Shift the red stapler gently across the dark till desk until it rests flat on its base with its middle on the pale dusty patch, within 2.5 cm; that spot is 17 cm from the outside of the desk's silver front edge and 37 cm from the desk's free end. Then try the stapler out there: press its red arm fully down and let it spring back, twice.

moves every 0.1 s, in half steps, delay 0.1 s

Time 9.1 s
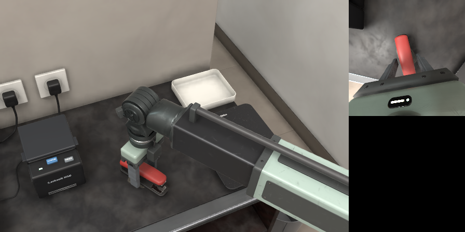C547 R487729406500600500558500581061e508662392

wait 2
R500490500e498490500
R500472500e498474500
R500458500e498460500
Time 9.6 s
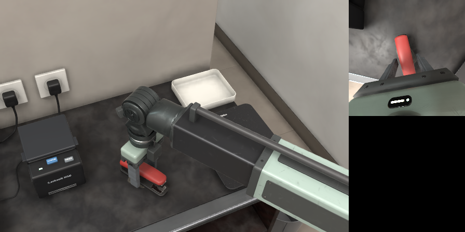C547 R487727406500600500558500581061e508659392

R500452500e498456500
R500456500e498456500
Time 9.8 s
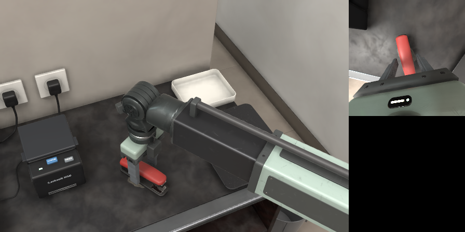C547 R487722406500600500558500581061e508654392

R500468500e498468500
R500484500e498486500
